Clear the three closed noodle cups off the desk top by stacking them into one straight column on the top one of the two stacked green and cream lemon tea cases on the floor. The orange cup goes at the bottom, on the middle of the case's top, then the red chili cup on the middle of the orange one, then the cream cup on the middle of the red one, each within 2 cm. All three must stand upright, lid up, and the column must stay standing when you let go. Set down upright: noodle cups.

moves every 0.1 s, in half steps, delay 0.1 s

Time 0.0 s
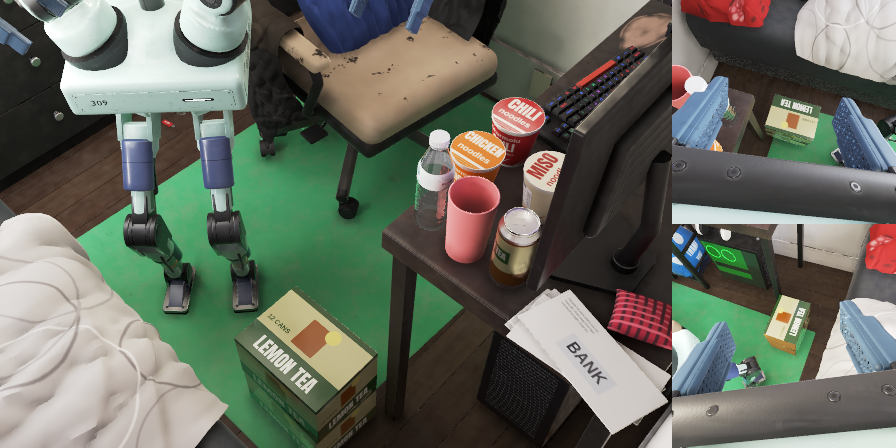C552 R384673484574562475472494404094e318634570 L512680492462565434419510557094e466631558

hold
L502502499
L506512499505494502500
L514528498512484503500
L525548497521472507500
L535568494530462508500
L547588495536450510500
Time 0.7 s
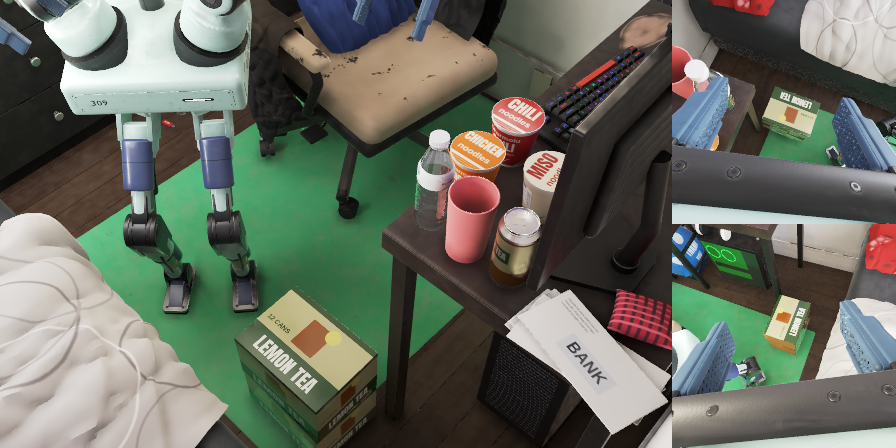C552 R384673484574562475472494404094e318634570 L515684492466569436413504550094e466631557

L556602497542440509500
L563610501541430507500
L566614504541426502500
L570610506535422499500
L571604504529422495500
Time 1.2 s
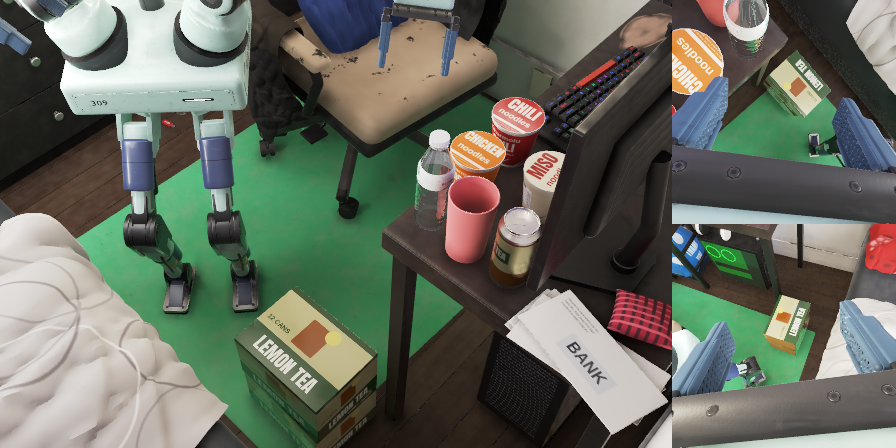C552 R384673484574562475472494404094e318634570 L527706492488584448401490506094e469633555

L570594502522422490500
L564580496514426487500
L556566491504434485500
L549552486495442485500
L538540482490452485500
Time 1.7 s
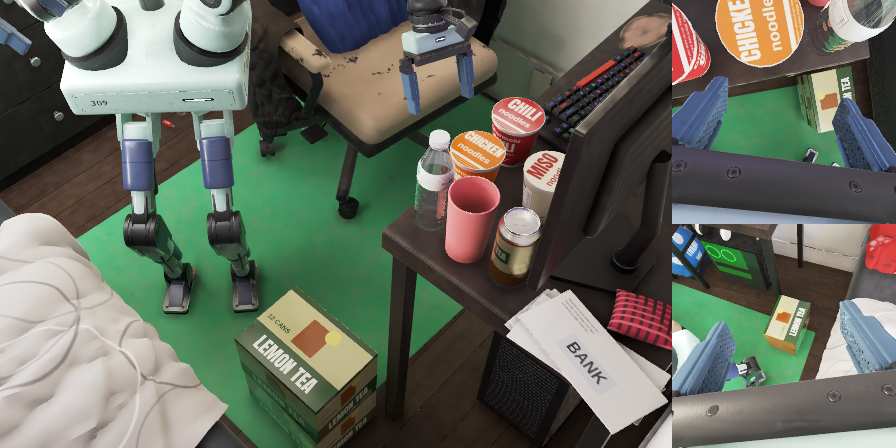C552 R384673484574562475472494404094e318634570 L540724491519590460411498454094e474635551

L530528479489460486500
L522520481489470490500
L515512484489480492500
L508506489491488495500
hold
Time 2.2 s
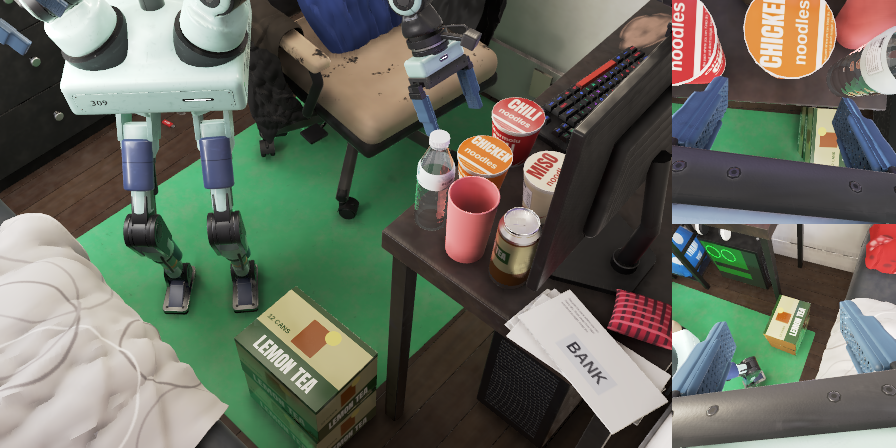C552 R384673484574562475472494404094e318634570 L545729488535585460425500434094e476637549

hold
hold
hold
L508504489500498500500
L517506481500496500500
L522510472500494500500
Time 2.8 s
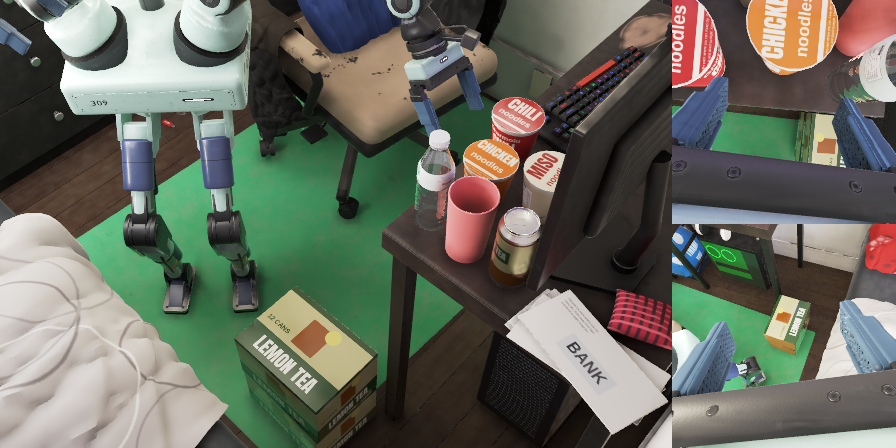C552 R384673484574562475472494404094e318634570 L546729487537584459426500433094e476637549

L522508472500494500500
L516506481
hold
hold
hold
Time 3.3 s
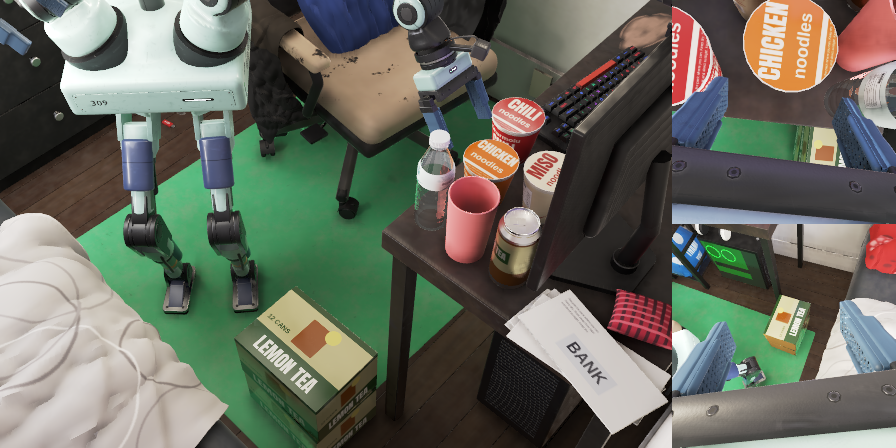C552 R384673484574562475472494404094e318634570 L550731482538584461428500430094e480640546

L505514493
L514528487
L523546478
L527554474
L528560471e535542457
L528560471e531544454
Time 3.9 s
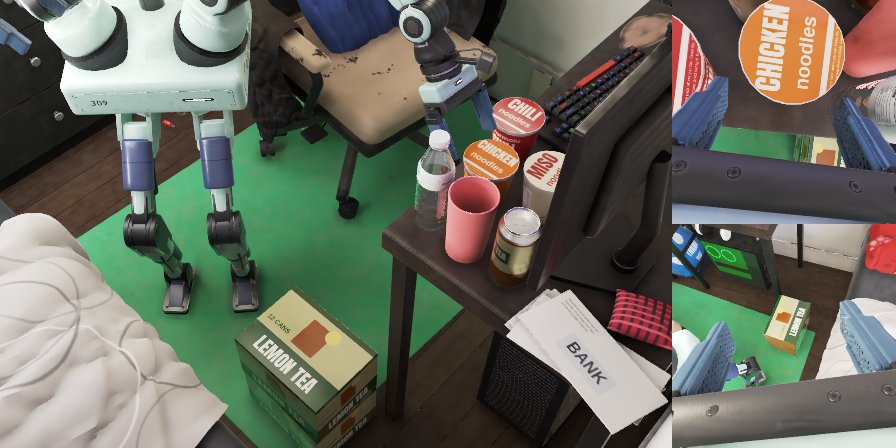C552 R384673484574562475472494404094e318634570 L553737480538584461428500430094e484644542

L526560472
L526558472
L522548476
L518538482
L511522490
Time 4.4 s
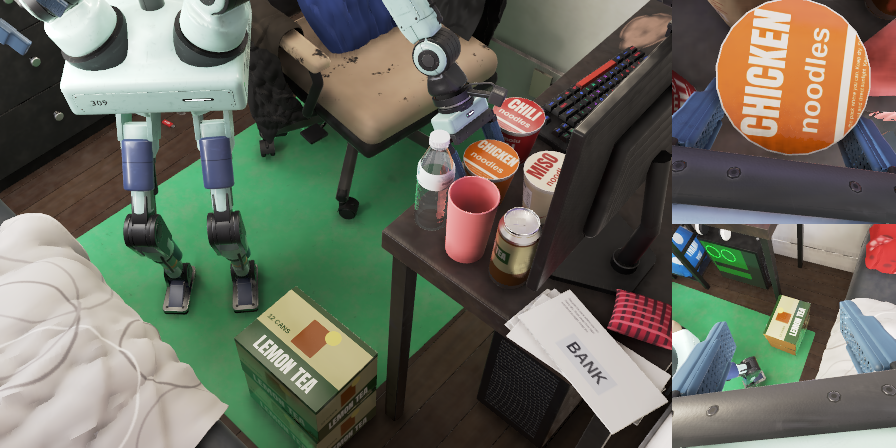C552 R384673484574562475472494404094e318634570 L558749474538584461428500431094e490653534

hold
hold
L500500500500500500497
hold
hold
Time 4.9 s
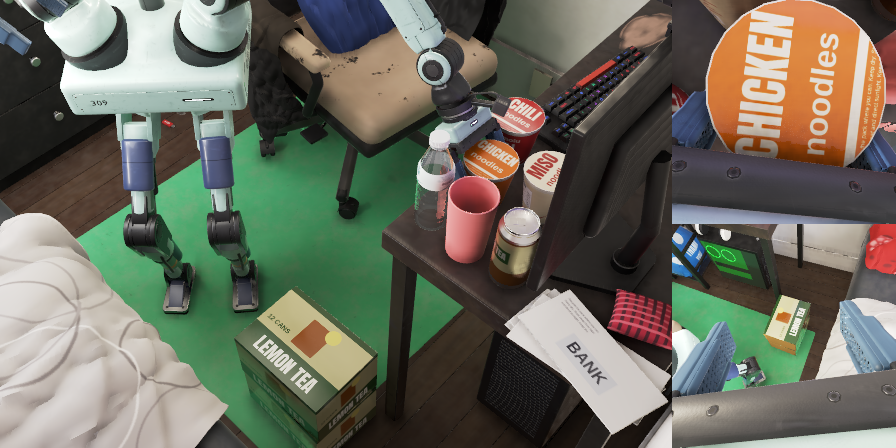C552 R384673484574562475472494404094e318634570 L559751473538584460428500431092e492655533

L500500500500500500497
hold
L500500500500500500497
hold
hold
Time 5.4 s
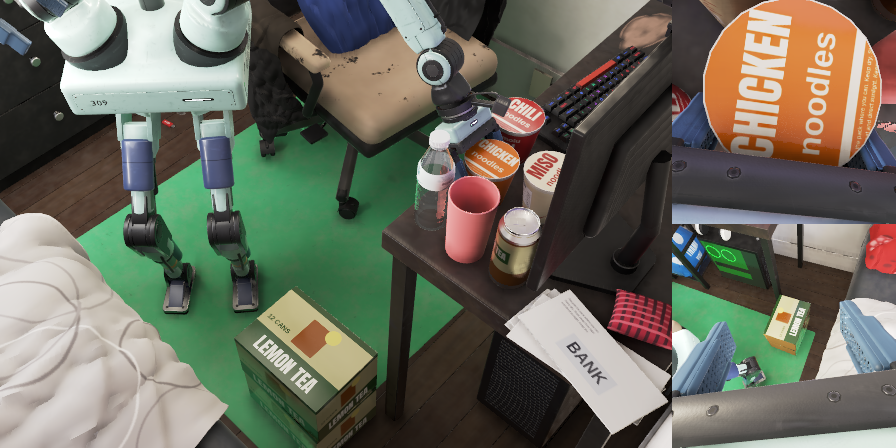C552 R384673484574562475472494404094e318634570 L559751473538584461428500431088e492655533

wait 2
L497482504e485488496
L494466505
L492452506
L491454509
L495468507
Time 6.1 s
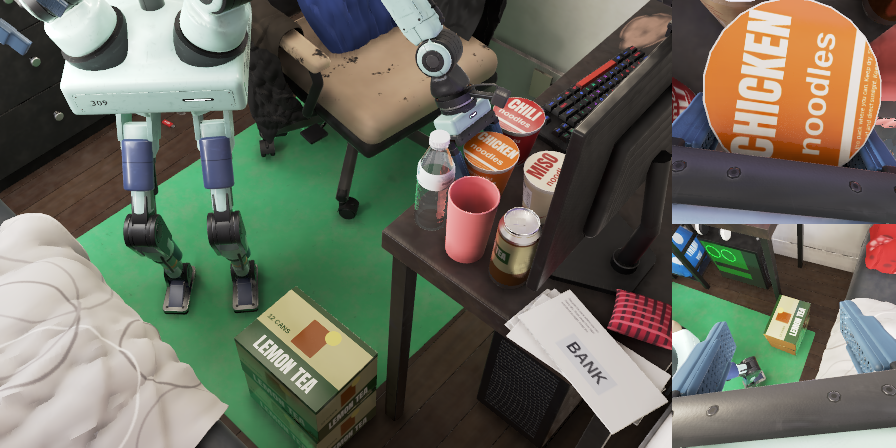C552 R384673484574562475472494404094e318634570 L559746473538584460428500431088e489653533

hold
hold
hold
L488498512
L472496529
L446494555500498500500
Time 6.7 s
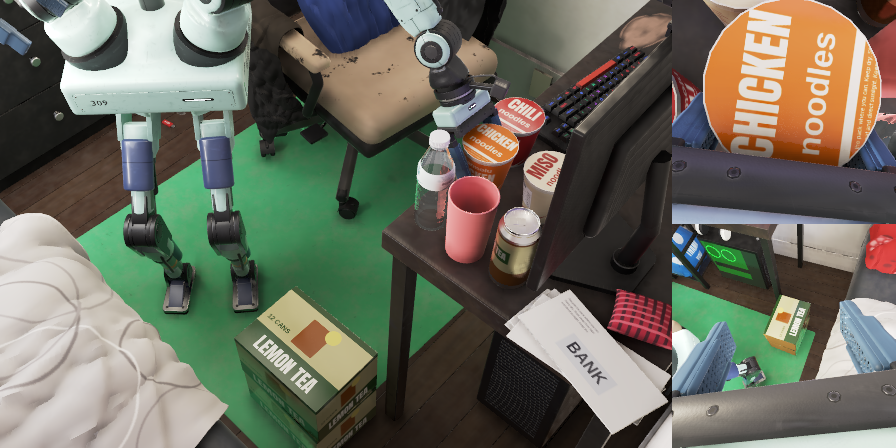C552 R384673483574563475472494404094e318634570 L558743474538584461428500431088e487650534

L426494571
L408502582
L399510582500498500500
L399526566
L405536552503496501500
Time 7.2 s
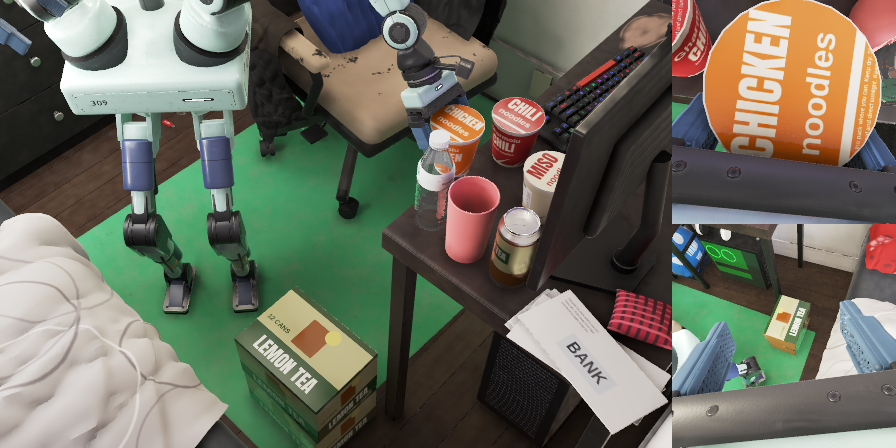C552 R384673484574562475472494404094e318634570 L543743488538584461429500430088e480641544

L409550533
L409568515501496502500e515510495
L408586498498496501500
L413600480
L417606466500496500500
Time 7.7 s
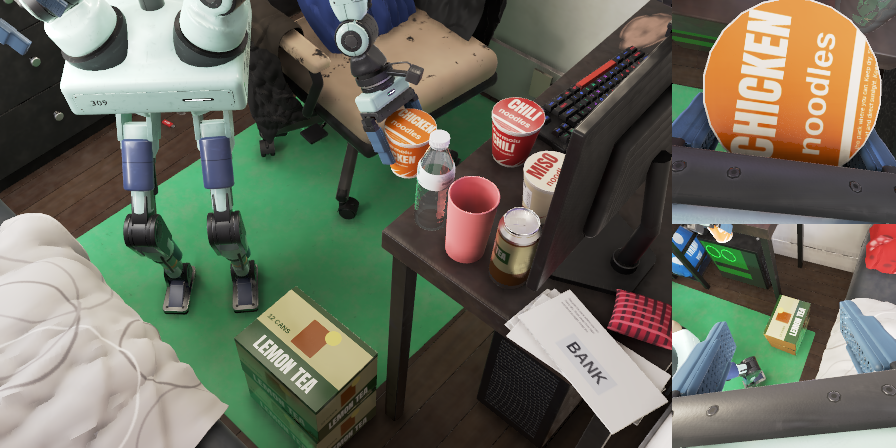C552 R384673484574562475472494404094e318634570 L524754494539584462431500428088e480640547

L423608455
L425608454500496500500
L427610453500496500500e559610419
L426610453500496500500e549620417
L427610451500496500500
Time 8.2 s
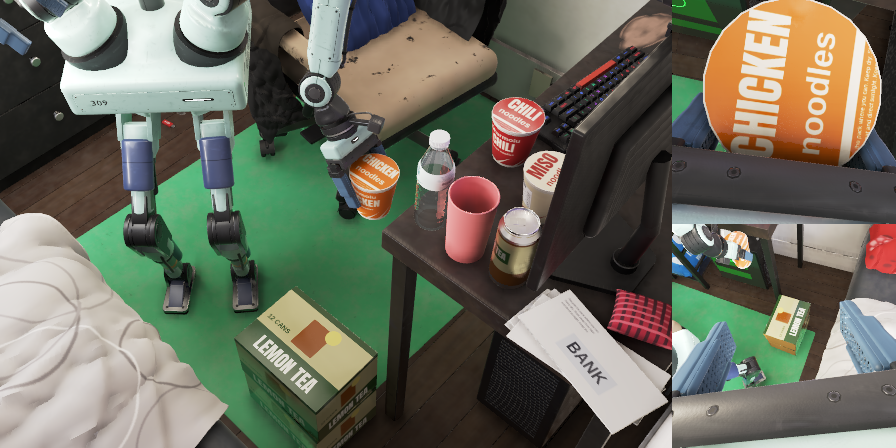C552 R384673484574562475472494404094e318634570 L508776486540584463433500426088e493657532

L426610453500496500500
L426608451500496500500
L427608453500496500500
L426608453500496500500
L429610454500496500500
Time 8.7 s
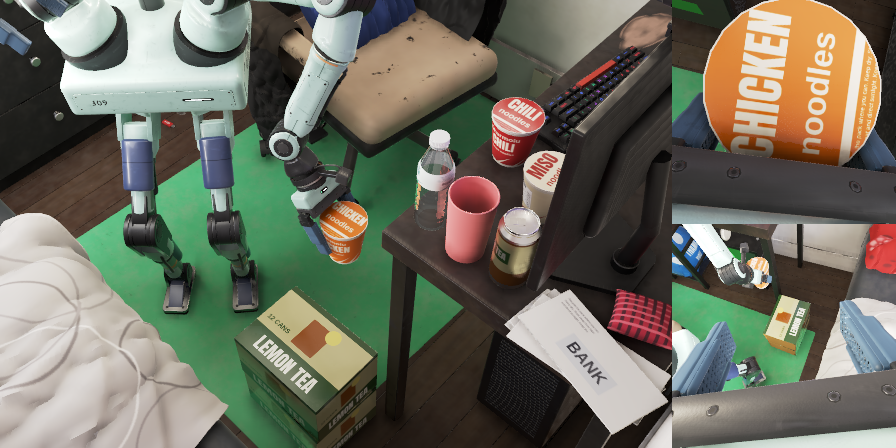C552 R384673484574563475472494404094e317634570 L493799476542584465435500424088e497683515

L429612454500496500500
L433614457
L437618461498496501500
L446620466
L456620472
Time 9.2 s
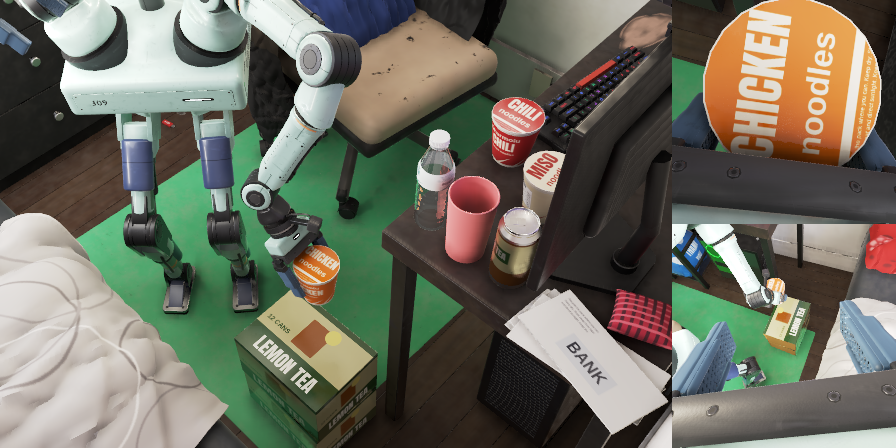C552 R384673484574563475472494404094e318634570 L479822466542584466437500422088e489709503

L465616479500498500500
L474612483
L481610487
L488606493
L491598495
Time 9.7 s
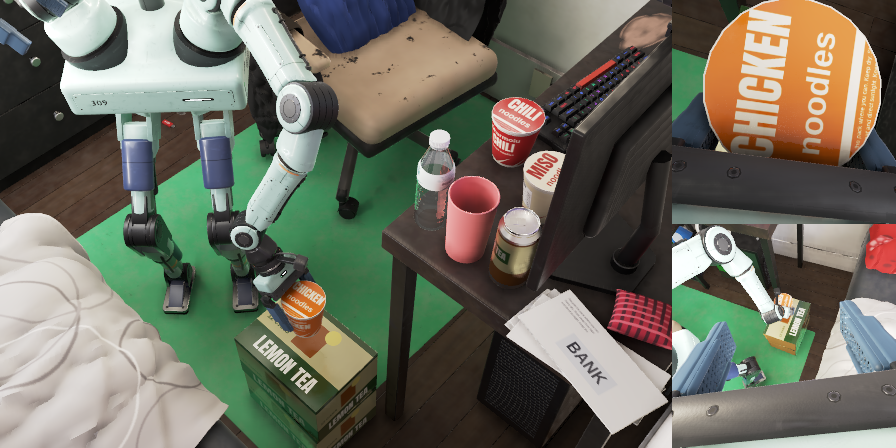C552 R384673484574563475472494404094e318634570 L472847462543584467439500421088e479733501

L497576499
L500552500
L500528500
L500512500
hold
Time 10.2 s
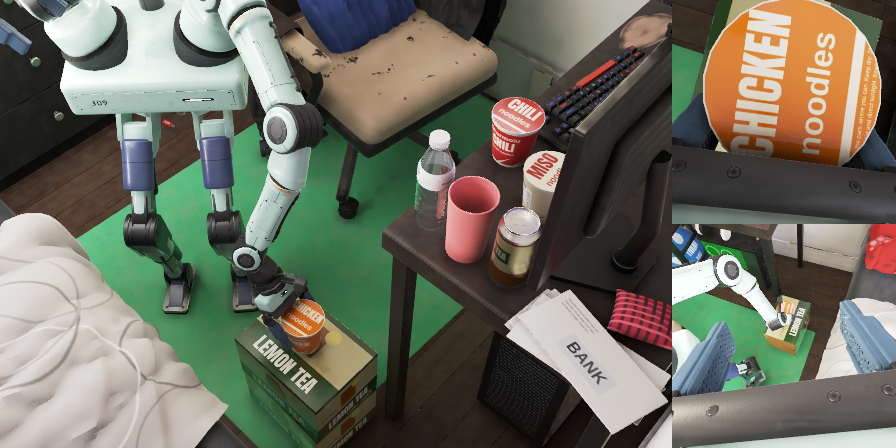C552 R384673484574562475472494404094e318634570 L471862461543584467439500421088e472746504

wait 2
L500502500
L500508500
L500512500
L500514500
L500514500
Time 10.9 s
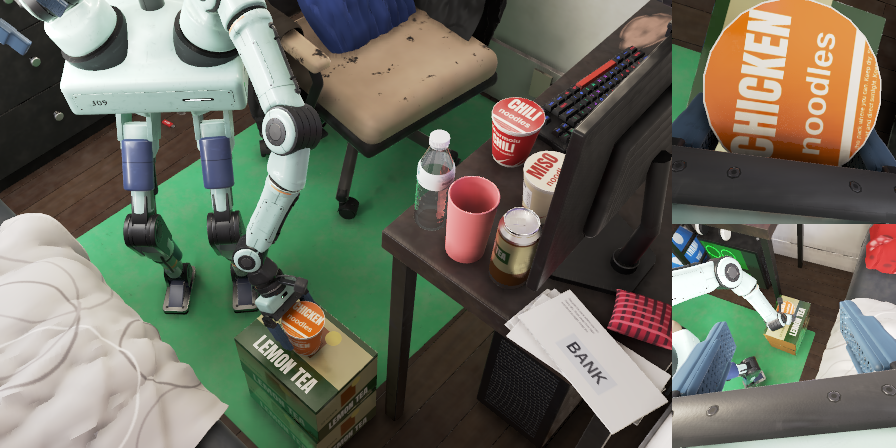C552 R384673484574562475472494404094e318634570 L471863461543584467439500421088e471748504

L500514500
L498514501
L500514500
L500500500
hold
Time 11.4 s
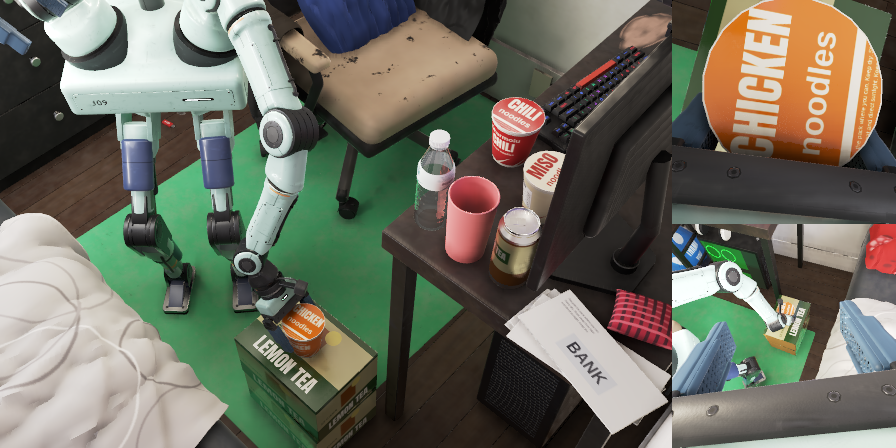C552 R384673484574562475472494404094e318634570 L471866461543584467439500421088e470750505

L500494500500500500497
L500496500
hold
hold
L500500500500500500507
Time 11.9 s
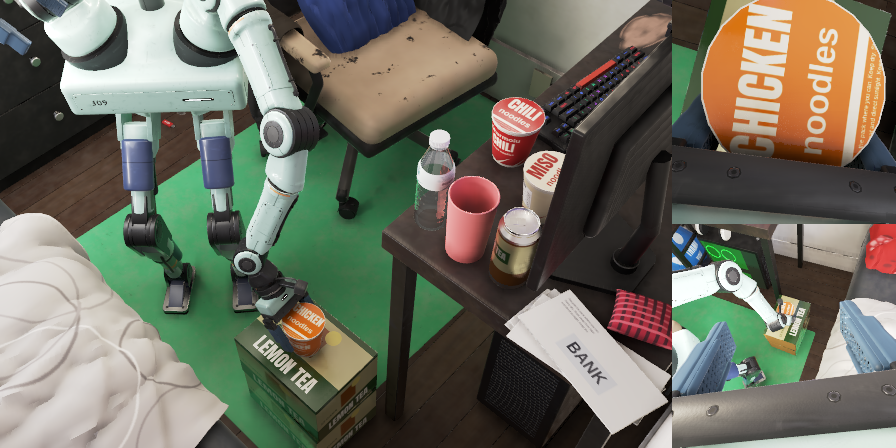C552 R384673484574562475472494404094e318634570 L471865461543584467439500421086e470749505

hold
hold
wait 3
L492484506
L482464513
L469438524
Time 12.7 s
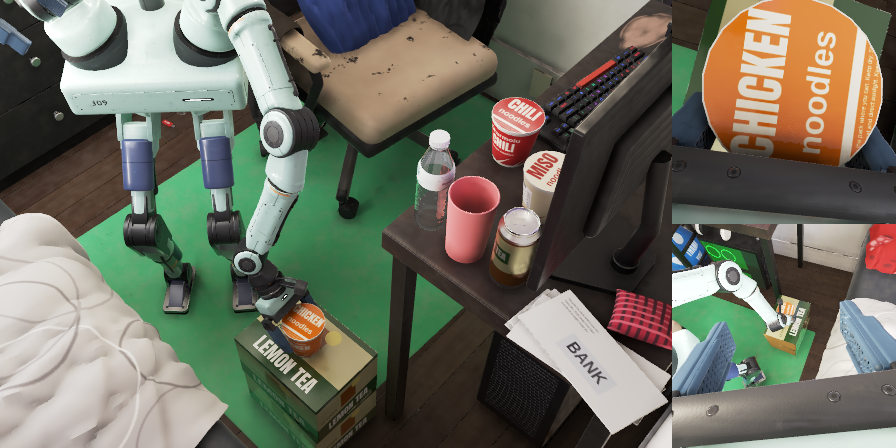C552 R384673484574562475472494404094e318634570 L471865461543584467439500421093e470749505

L460418532
L460402541
L468392544
L497388548503500501500
L528388549504502503500
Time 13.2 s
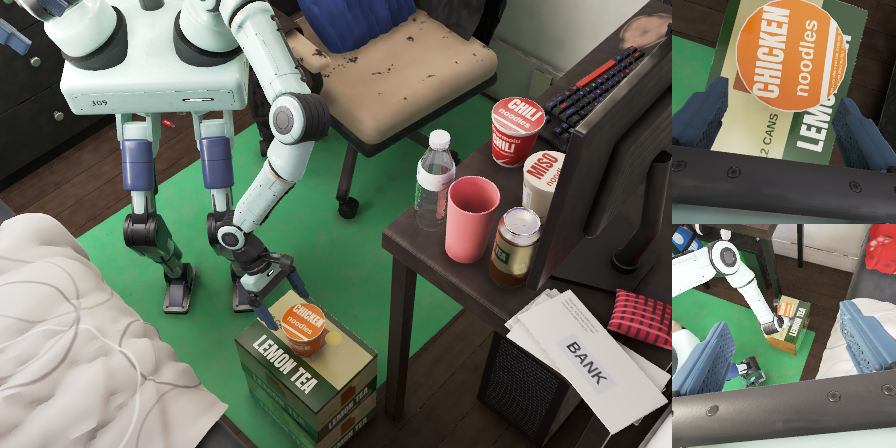C552 R384673484574562475472494404094e318634570 L463849468543584466438500421093e477736501

L557390550504502505500
L574394549504502505500
L581396548504502505500
L583396549504502505500
L583396549507502505500
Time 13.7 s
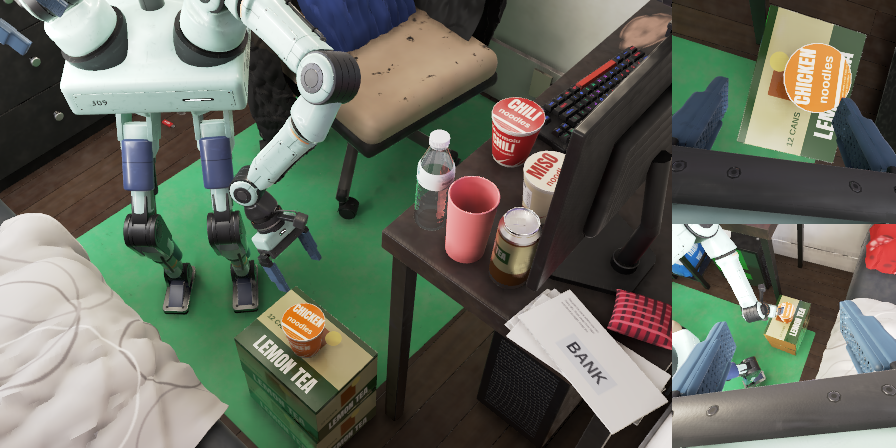C552 R384673484574562475472494404094e317634570 L473826478540586468437500422093e491714505

L583398549507502505500
L583398549506504504500
L583398549504502505500
L583398549504502505500
L582398547504502505500
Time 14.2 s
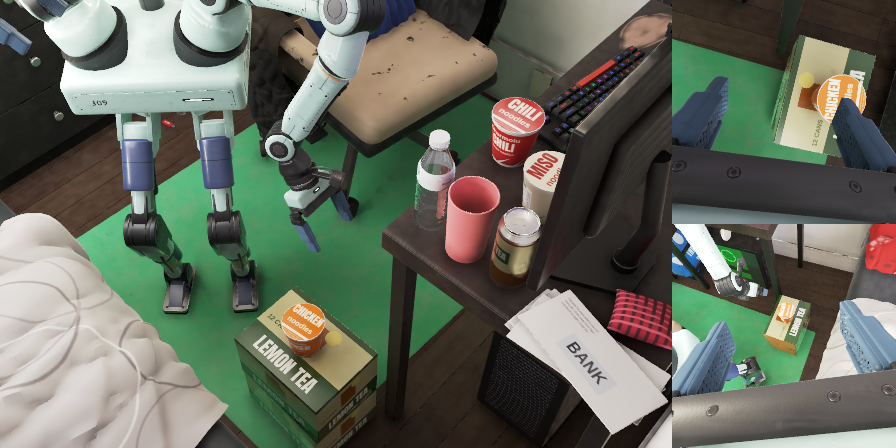C552 R384673484574562475472494404094e317634570 L490805488536588470436500423093e501687518

L582398547504504505500
L582396547505504506500
L583396549
L582396547505502506500
L583398549504502505500
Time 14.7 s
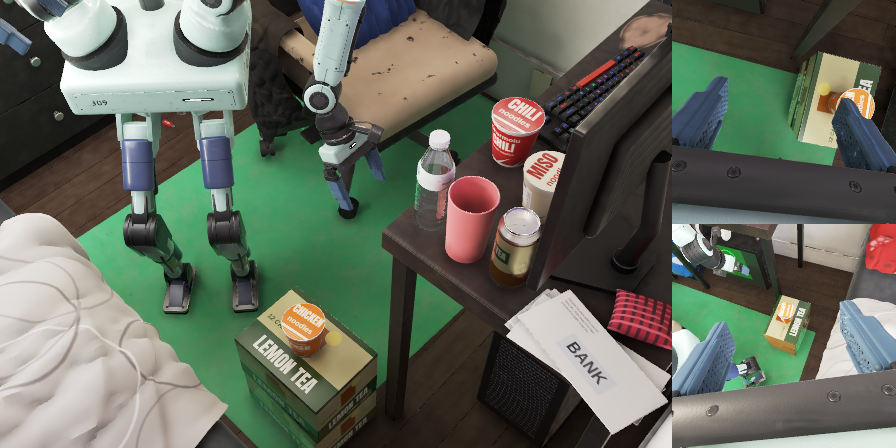C552 R384673484574562475472494404094e318634570 L507784497532590472434500425093e497659536

L582400545504502505500
L571412541504502505500
L558426534504502505500
L549438528
L550438525502502504500
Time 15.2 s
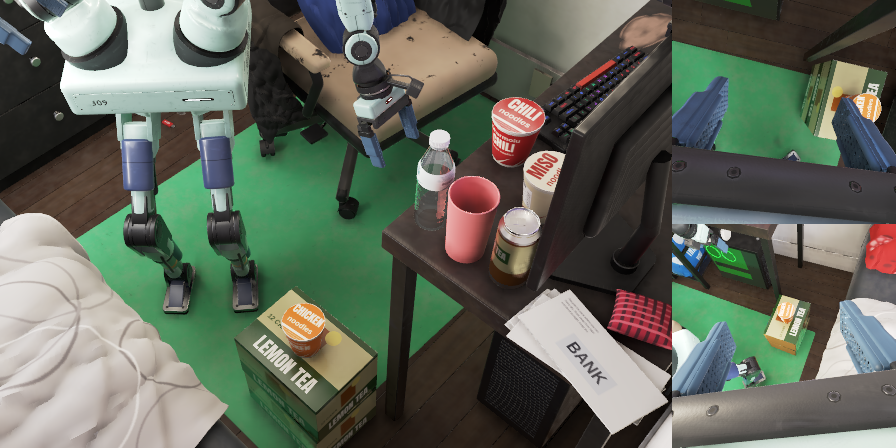C552 R384673484574562475472494404094e318634570 L523764507529592475433500426093e484642546

L561426531502502504500
L575412540504502505500
L586402545506500504500
L591402541506502504500
L596408529506502504500
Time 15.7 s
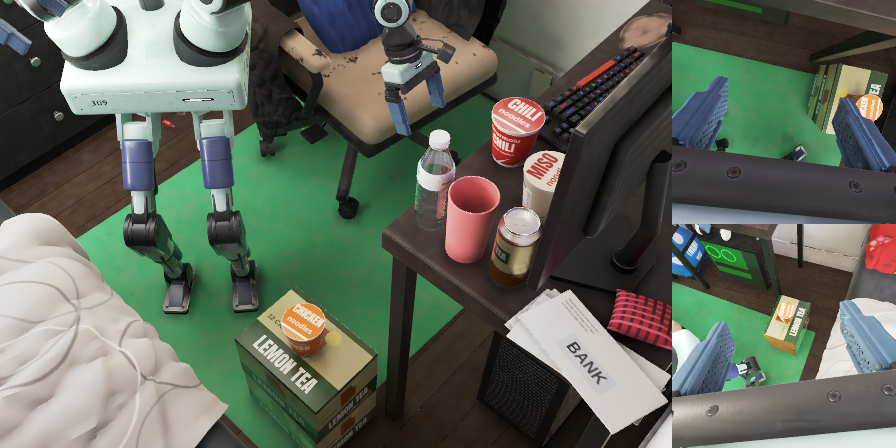C552 R384673484574562475472494404094e318634570 L536748513526593476432500427093e476637550

L596418516504502503500
L590436499496502497500
L582454481488502488500
L573472467479502479500
L565484460474500473500
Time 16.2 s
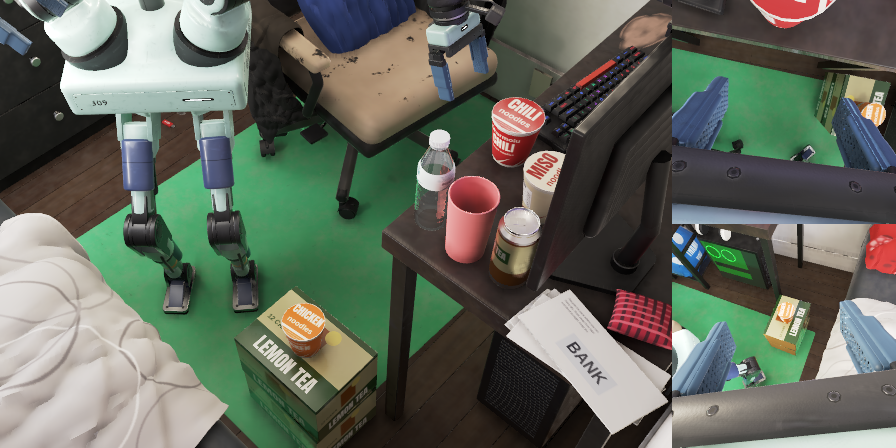C552 R384673484574562475472494404094e317634570 L554732516525594475431500428093e478638550

L553492463477500475500
L539498470484498481500
L523500482490498489500
hold
hold
